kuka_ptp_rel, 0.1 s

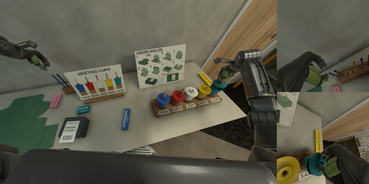R joints 49 48 -22 68 32 -86 12, 550 -531 173, -26 -15 -96, 91 -38 -18, 22, tips 15 28 124, 24 65 125, 6 65 125, -11 43 56, -22 42 51. L joints 85 76 -78 69 76 -60 17, 531 605 260, 1 1 -100, -93 -37 -1, 24, tips 15 -27 124, 23 -66 126, 6 -66 125, -10 -40 66, -21 -39 60. Torso joints 473. Base. Head 3 54. Camera 97 4 632, 59 3 -81, 5 -100 0

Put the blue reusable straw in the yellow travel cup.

R: PTP_REL {A1 -0.03, A2 0.03, A3 0.02, A4 0.05, A5 0.02, A6 -0.01, A7 0.01}
R: GRIP(6.9)
L: PTP_REL {A1 -1.24, A2 0.00, A3 -0.25, A4 -0.43, A5 -0.12, A6 1.59, A7 0.52}
L: GRIP(24.2)
